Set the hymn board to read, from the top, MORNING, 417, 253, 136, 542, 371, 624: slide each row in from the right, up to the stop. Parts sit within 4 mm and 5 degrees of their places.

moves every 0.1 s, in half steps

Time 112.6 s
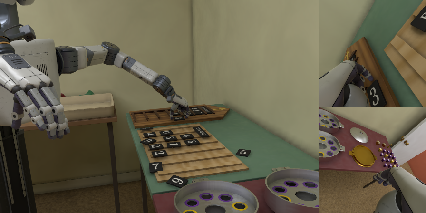C515 R442542386500600500590500457096t515488623i521606624m504606625r487607622l472604602e354541378 L520614635489594532402495479044t514494625i515413625m506456567r490459560l478459554e434528643

L446494462496504522500i500499500m500500506r500500504l500500503
L441494497496502518500m500500504l500500502
L462498526r500500502l500500502
L481500554499500502500m500500501r500500502
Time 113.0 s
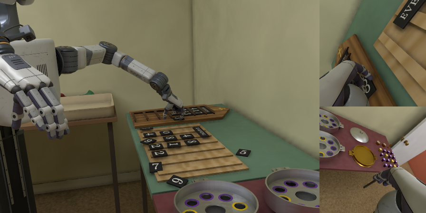C515 R442542386500600500590500457096t515488623i521606624m504606625r487607622l472604602e354541378 L511613632479593531403484481046t515495625i515412625m506457573r490459564l478459557e430527645

L486500570m500500501e462500513
L484500582l501501501e459500513
L485500580r500501501e464500510
L487500566i500501500
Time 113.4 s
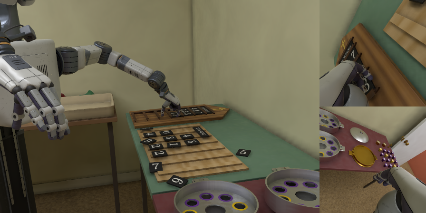C515 R442542386500600500590500457096t515488623i521606624m504606625r487607622l472604602e354541378 L508613647479593531403484481046t515495625i515412625m506457574r490459565l479460559e422527647

L491500547l500501501
L494500523
hold
L500500500
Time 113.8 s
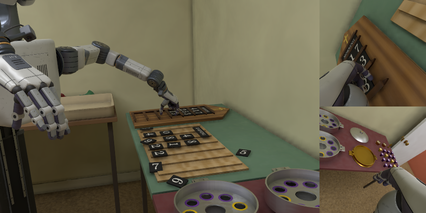C515 R442542386500600500590500457096t515488623i521606624m504606625r487607622l472604602e354541378 L506613653479593531403484481045t515495625i515413625m506457574r490460566l478461560e420527648

hold
hold
L500488487498506499500
L497476472497512498500
L490470451492528497500
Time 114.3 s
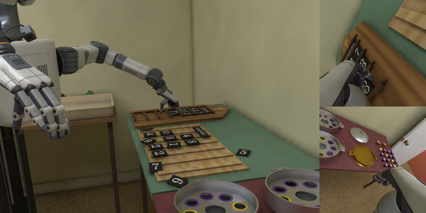C515 R442542386500600500590500457096t515488623i521606624m504606625r487607622l472604602e354541378 L506610650482593530402485486045t515495625i515413625m506457574r490460566l478461560e418526648

L482472435488542499500
L478482427484554498500e454496507
L477492426483558499500
L476498430483558499500
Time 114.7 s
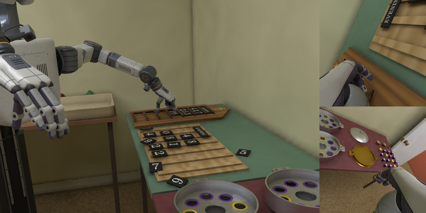C515 R442542386500600500590500457096t515488623i521606624m504606625r487607622l472604602e354541378 L502607635493596526404487524045t515495625i515413625m506457574r490460566l478461560e410525649

L476500430483558502500
L476500430482558504500e493502499
Re498498499 L478500431482558506500e497512500
L478500431484560508500
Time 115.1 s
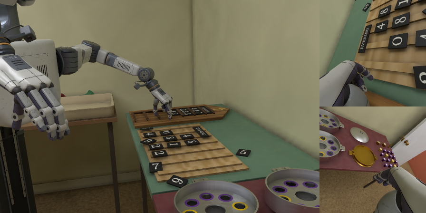C515 R442542386500600500590500457096t515488623i521606624m504606625r487607622l472604602e354541378 L498607621499599516421489560045t515495625i515413625m506457574r490460566l478461560e408525649

L480498431484560508500
L479500430484558510500
L480500431486558512500
L480500428487560513500
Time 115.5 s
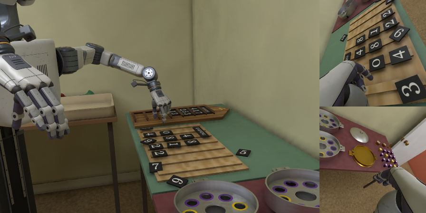C515 R442542386500600500590500457096t515488623i521606624m504606625r487607622l472604602e354540378 L494607607497600507452492587045t515495625i515413625m506457574r490460566l478461560e413528649

L480500428489560514500
L480500431492558514500
L480502431493558515500
L480502428495558516500
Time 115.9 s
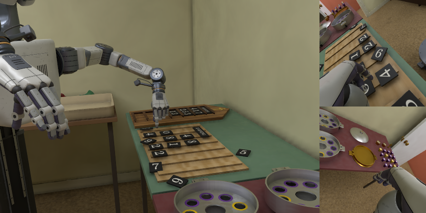C515 R442542386500600500590500457096t515488623i521606624m504606625r487607622l472604602e354540378 L489607593489599504492495599045t515495625i515413625m506457574r490460566l478461560e425529646

L481502427496558518500
L480500428498558519500
L480500428499558517500
L480502428502558517500
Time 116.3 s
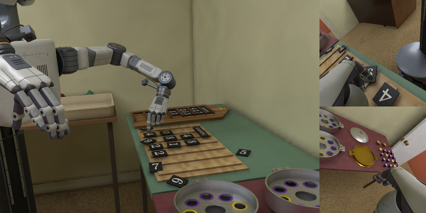C515 R442542386500600500590500457096t515488623i521606624m504606625r487607622l472604602e354540378 L485607579480598509532497595045t515495625i515413625m506457574r490460566l478461560e442529640

L480504426502558517500e597498441
L481510427505556517500
L482516432504550514500
L485526450504538511500
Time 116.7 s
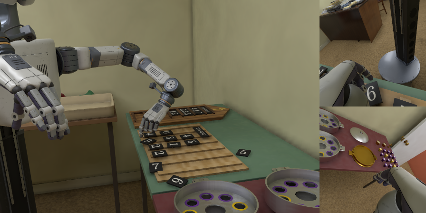C515 R442542386500600500590500457096t515488623i521606624m504606625r487607622l472604602e354540378 L481609565476595521564500577045t515495625i515413625m506457574r490460566l478461560e460529626

L491526473502522507500
L496518489
L498506496500502500500
L500500500
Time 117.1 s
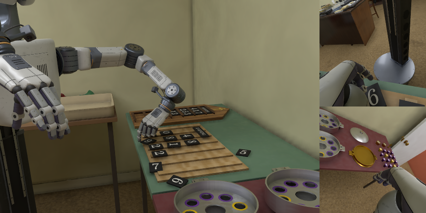C515 R442542386500600500590500457096t515488623i521606624m504606625r487607622l472604602e354540378 L480612563475594523569500572045t515495625i515413625m506457574r490460566l478461560e466531621

hold
hold
L501516498t500496500i500505500
L500530497497502500500
L500528497i500505500
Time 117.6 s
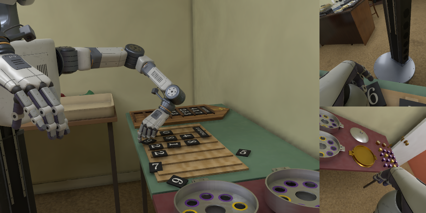C515 R442542386500600500590500457096t515488623i521606624m504606625r487607622l472604602e354540378 L480615563475594523569501572041t515492625i515416625m506457574r490460566l478461560e466532620

Lt500497500i500505500
Lt500497500i500505500
Lt499497500i500505500
Lt500496500i500505500
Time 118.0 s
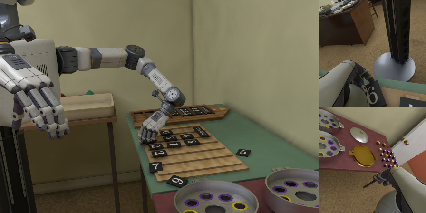C515 R442542386500600500590500457096t515488623i521606624m504606625r487607622l472604602e354540378 L480616563475594522570501572036t515490625i515421625m506457574r490460566l478461560e467533620

L502498501500498500500t500498500i500503500
L502484504500496500500t500493499i500506499m500500497r500500497l501499498
L505468509500490500500
L515456527500476500500t501492499i501508499m500500497r500500497l501499497
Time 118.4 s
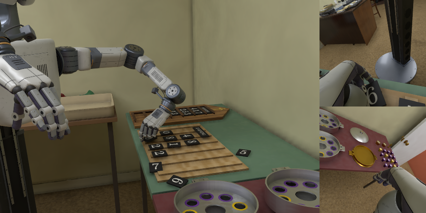C515 R442542386500600500590500457096t515488623i521606624m504606625r487607622l472604602e354540378 L481613564474594521566501575035t515489624i515422625m506457571r490460563l479460558e465532622

L523456546500460500500t500492500m500500497r500500497
L531468560500446500500m500500497l500500498
L534484567500438500500m500500497r500500497l500500498
L537496570502436501500
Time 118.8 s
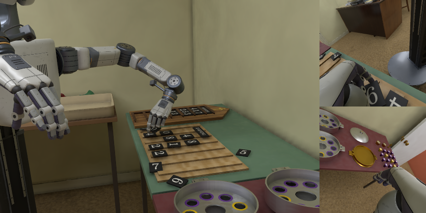C515 R442542386500600500590500457096t515488623i521606624m504606625r487607622l472604602e354540378 L487607575468594510534501594035t515489624i515422625m506457568r490460560l479460555e454530632

L535500568502436501500m500500497r500499498l500499498
L534500567500438500500
L532500569500438500500
L534500570500438500500m500499499r500499498l500499498
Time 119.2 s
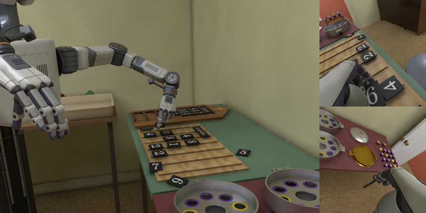C515 R442542386500600500590500457096t515488623i521606624m504606625r487607622l472604602e354540378 L494607588466594496491501600035t515489624i515422625m506457565r490459559l478459553e444529639

L534500567500436500500
L534500567501436498500e450500522
L534500567503438500500e451502520
L532500569500438500500e452504516
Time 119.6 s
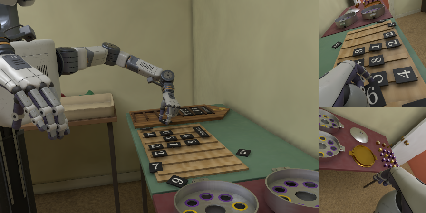C515 R442542386500600500590500457096t515488623i521606624m504606625r487607622l472604602e354541378 L501607601471594483450500587035t515489624i515422625m506456565r490458557l478458552e434529643

L532500566500438500500e456500514
L531502568500436500500e456498514
L529500566500438500500
L531500568500436500500
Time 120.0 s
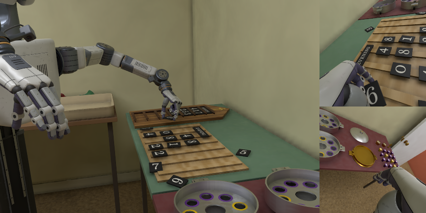C515 R442542386500600500590500457096t515488623i521606624m504606625r487607622l472604602e354540378 L507607614480594472418500558035t515489624i515422625m506456565r490458557l478458552e426529646

L532500566500436500500
L532500566500436500500
L531502568503436500500
L531504565503438500500
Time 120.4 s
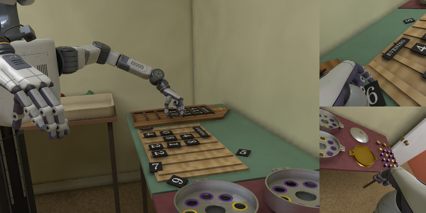C515 R442542386500600500590500457096t515488623i521606624m504606625r487607622l472604602e354540378 L514607627494594466401500517035t515489624i515422625m506456565r490458557l478458552e421527647

L529512563500440500500
L526524554500448500500
L521534542500458500500
L513536525501474498500
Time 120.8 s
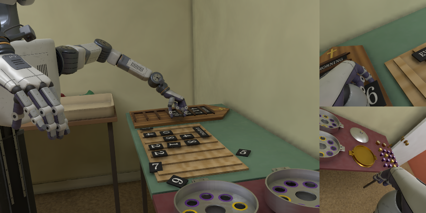C515 R442542386500600500590500457096t515488623i521606624m504606625r487607622l472604602e354540378 L519612637506594466401500484035t515489624i515422625m506456565r490458557l478458552e422525647

L506528512501486498500
L502516501
Lt501492499r499499500
hold
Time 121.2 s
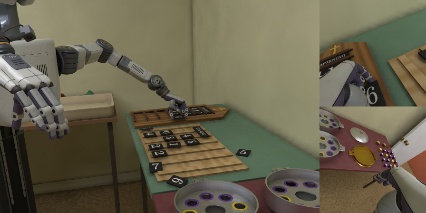C515 R442542386500600500590500457096t515488623i521606624m504606625r487607622l472604602e354540378 L520615638507594466402500480035t515489624i515422625m506456565r490458557l478458552e424525646

L500502500
hold
Lt500496500i500504500
L502500501t499500500i500499500
L502500504499498502500t500502500i500498500
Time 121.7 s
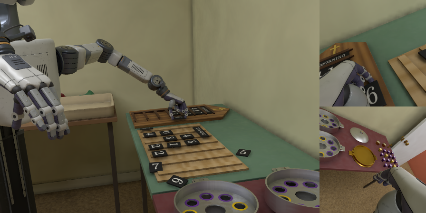C515 R442542386500600500590500457096t515488623i521606624m504606625r487607622l472604602e354540378 L520615638507594467402500480036t516489624i515421625m506456565r489458557l478458552e424525646

L501500506t500504500i500496500
L502498494499500504500t500507500i500491500m500500502r500500502l500500501
L509496472500500510500i500490500m500501505r500501504l501502503
L493494457498502516500t500502500m500500506l500501503
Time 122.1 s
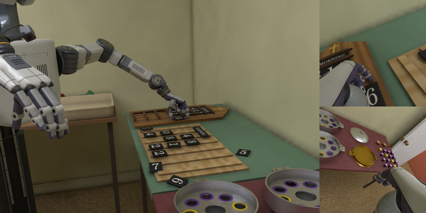C515 R442542386500600500590500457096t515488623i521606624m504606625r487607622l472604602e354540378 L520614637504594466402497480046t515495624i515413626m506456567r490458559l478459553e426524646

L457492461496502522500t500499500i500499500m500500506r500499504l501502505
L437492486495500519500m500500504r500499503
L450494515497500513500i500503500m500500503r500500502l501501504
L471498543i500501500r500500501
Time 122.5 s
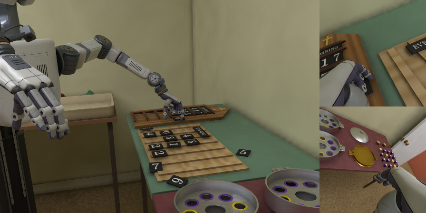C515 R442542386500600500590500457096t515488623i521606624m504606625r487607622l472604602e354540378 L511613633493593464403485480046t515495624i515412625m506456573r490458563l479461558e423520647

L484500566m500500501r500501501
L487502571
L489500560r500501501
L492500539r500501501
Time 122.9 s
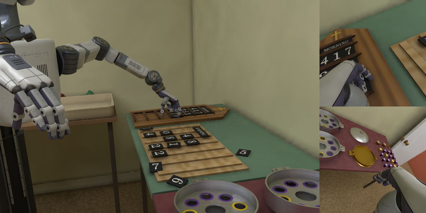C515 R442542386500600500590500457096t515488623i521606624m504606625r487607622l472604602e354540378 L508613645492593463403484481045t515495624i515412625m506456574r490459565l479461559e420522647

L495500519
Lr500501501
hold
hold
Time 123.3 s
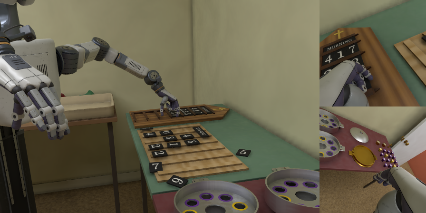C515 R442542386500600500590500457096t515488623i521606624m504606625r487607622l472604602e354540378 L508613647492593464403484481045t515495624i515412625m506456574r490460566l479461559e419523648

L506488489501502498500
L513476474
L526470444501506498500
L536472424504510498500
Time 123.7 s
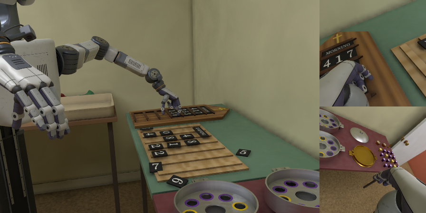C515 R442542386500600500590500457096t515488623i521606624m504606625r487607622l472604602e354540378 L510609643492593464403485482045t515495624i515412625m506456574r490460566l479461559e420521647

L531482438
L515494474
L502500497500502500500
hold
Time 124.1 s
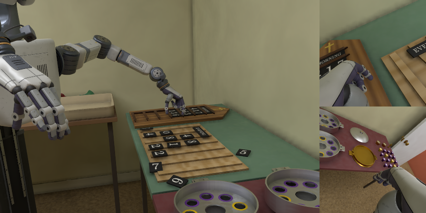C515 R442542386500600500590500457096t515488623i521606624m504606625r487607622l472604602e354540378 L514607635491594466402486486045t515495624i515412625m506456574r490460566l479461559e422520647

hold
hold
Li500499500
Lt500504501i500495501
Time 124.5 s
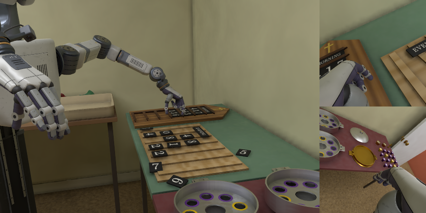C515 R442542386500600500590500457096t515488623i521606624m504606625r487607622l472604602e354540378 L514607635491594466402486486045t515495624i515412625m506456574r490460566l479461559e422520647

Lt500510501i500488500
Lt500515499i500486498
Lt500513498i500489498
hold
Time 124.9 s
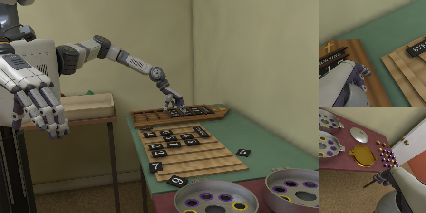C515 R442542386500600500590500457096t515488623i521606624m504606625r487607622l472604602e354540378 L514607635491594466402486486067t515509624i515397624m506456574r490460566l479461559e422520647

hold
hold
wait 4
L513500477501504498500t500489501i500516500
L530500449503508500500i500517498
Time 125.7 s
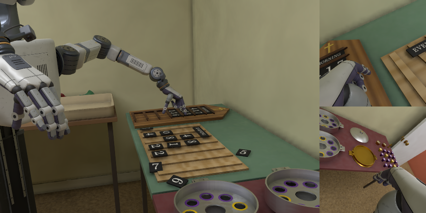C515 R442542386500600500590500457096t515488623i521606624m504606625r487607622l472604602e354540378 L515607634491594467402486487067t515510624i515399625m506456574r490460566l479461559e423520647

L551500413504514498500t500487500i500514495
L564500390507518498500t500490496i500507493
L571500378508520496500t500489490i500505492
L570500375508522493500t500495493
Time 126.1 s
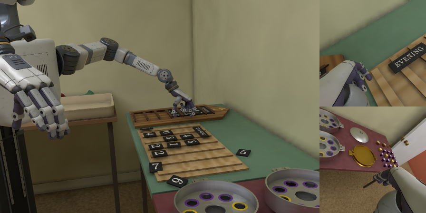C515 R442542386500600500590500457096t515488623i521606624m504606625r487607622l472604602e354540378 L526607614489595472401488498041t516493620i515416617m506456574r490460566l479461559e434524643

L570498375508522493500t500497494
L570498375508522493500t500498499i500502500
L572498376507520495500t499498497i499500500
L571500378507520495500i500499500e583536440
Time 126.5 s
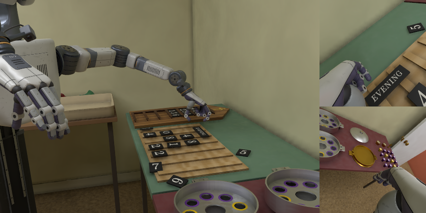C515 R442542386500600500590500457096t515488623i521606624m504606625r487607622l472604602e354540378 L540607590489597478401491512037t515489615i515418614m506456574r490460566l479461559e449533635

L571500378506520492500t500500498i500499500e584530431
L572498376506522492500
L568500378506522492500
L569500376506522492500
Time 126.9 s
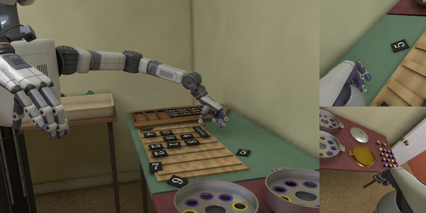C515 R442542386500600500590500457096t515488623i521606624m504606625r487607622l472604602e354540378 L554607566490598484404495526037t515489613i515417614m506456574r490460566l479461559e465539620

L569500376506520492500
L568500378505520494500
L564506383503520492500
L561512393503518492500e548518375
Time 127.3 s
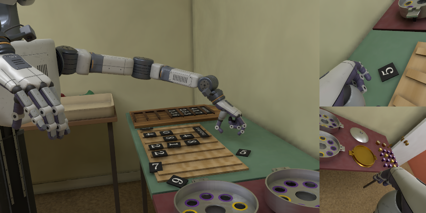C515 R442542386500600500590500457096t515488623i521606624m504606625r487607622l472604602e354540378 L567607542492599488408498540037t515489613i515417614m506456574r490460566l479461559e479544598

L548532416503514492500e533520386
L534546440502510494500
L517552472
L509542489
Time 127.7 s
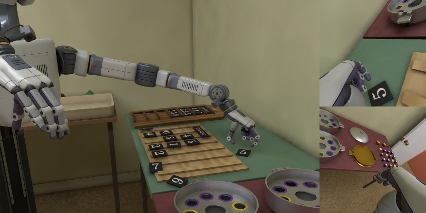C515 R442542386500600500590500457096t515488623i521606624m504606625r487607622l472604602e354540378 L575615528495599490412500547037t515489613i515417614m506456574r490460566l479461559e483549578

L504522501
L500508500501500498500
hold
hold
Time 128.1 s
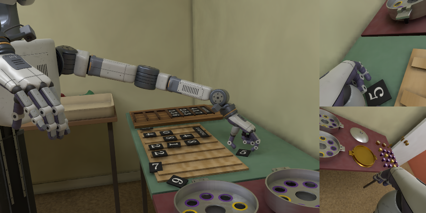C515 R442542386500600500590500457096t515488623i521606624m504606625r487607622l472604602e354540378 L575618528496599491412500547037t515489613i515417614m506456574r490460566l479461559e483551576

hold
L502516501t501495494i501505493
L503532500501500498500
L501534498t501496495i501504495
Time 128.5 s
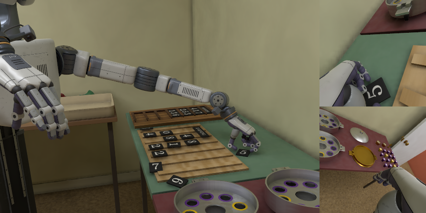C515 R442542386500600500590500457096t515488623i521606624m504606625r487607622l472604602e354540378 L576622528496600491412501547030t516484608i516422608m506456574r490460566l479461559e483552574

L501520498t500496498i500504499
L500510500t500495499i500505500
Li501505500
Lt500499500i500501500
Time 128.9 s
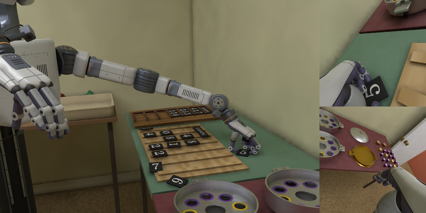C515 R442542386500600500590500457096t515488623i521606624m504606625r487607622l472604602e354540378 L576623528496600491412501547026t516482606i516425608m506456574r490460566l479461559e483553572

Lt501497500i501503499m500500497r500499498l500499498
Lr500500497l501500497
Lt501496500i501505499m500500497r500500497l501500497
L500496500t500496499m500500497r500500497l501500498
L500488500i500504499m500500497r500500497l500500498
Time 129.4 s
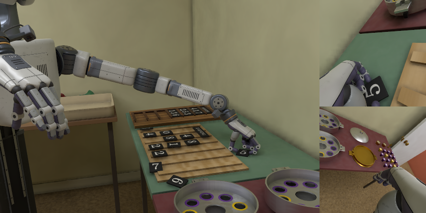C515 R442542386500600500590500457096t515488623i521606624m504606625r487607622l472604602e354540378 L575623528496600491412501547026t516482607i517426608m506456570r490460562l479461556e483553572

L500480500
L499472502m500500497r500500497l500500498
L498458506
L493446512498502499500m500500497r500499498l500499498
